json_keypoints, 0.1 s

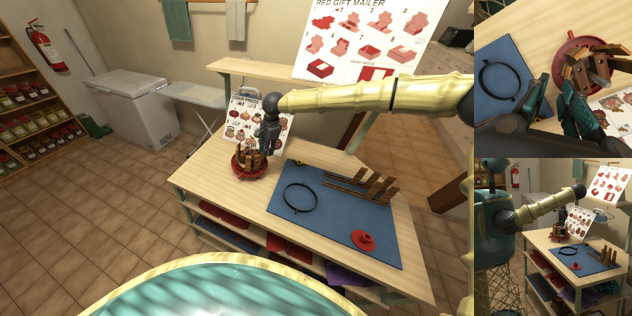R 717 97 201, 0 0 -100, 75 67 0, 26. Base. Camera 128 29 711, 68 24 -70, 34 -94 0
{"arm": {"points": [717.7, 96.8, 321.0, 700.0, 81.1, 201.1, 734.6, 112.0, 200.9]}, "base": [0.0, 0.0, 0.000]}

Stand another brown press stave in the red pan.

{"arm": {"points": [722.5, 45.9, 325.8, 702.5, 31.5, 206.0, 739.7, 59.3, 205.5]}}
